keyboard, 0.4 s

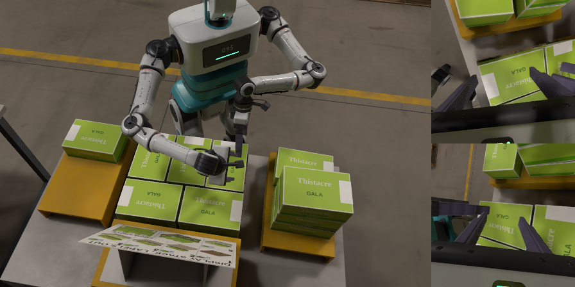R 73 1069 631, 35 82 45, -13 52 -85, 77. L 115 1098 759, 2 96 -27, -22 -25 -94, 126. Base. Camera 2068, 1 82 57, 100 -1 0

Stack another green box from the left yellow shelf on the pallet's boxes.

R> d31 r3 w1 i1 e15 j2 x1 L> d63 r23 s8 k2 e15 l4
